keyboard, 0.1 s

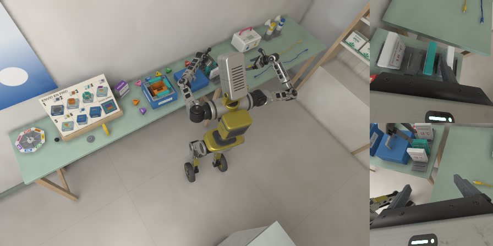R 614 1274 1257, -58 74 34, 51 0 86, 107. L 327 1376 1348, 53 74 41, 61 0 -79, 46. Base. Camera 1509, 7 87 48, 100 -8 0

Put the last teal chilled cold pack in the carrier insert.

L> d3 f5 w2
